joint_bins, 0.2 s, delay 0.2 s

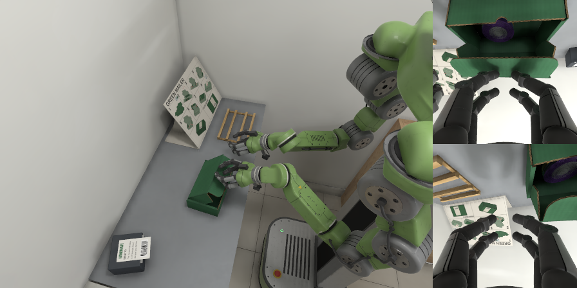R joints -29 -43 45 105 -19 -78 -19, 479 -148 173, 80 -24 -55, 29 96 0, 26, tips 18 -21 146, 18 21 147, -18 21 146, -18 -21 147. L joints -34 -33 33 109 -9 -62 -45, 495 21 176, 85 -16 -50, 18 98 0, 19, tips 18 18 147, 18 -17 147, -18 -17 146, -18 17 147. Torso joints 764. Base. Camera 366 562 1016, 17 -62 -77, -97 -26 -1

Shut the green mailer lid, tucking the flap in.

135 180 146 64 180 78 137 54 128 128 128 128 128 128 128 128 128 128 128 128 128 128 128 128 128 128 128 40 128 128 128 128 128 128 128 128 128 128 128 128 128 128 128 128
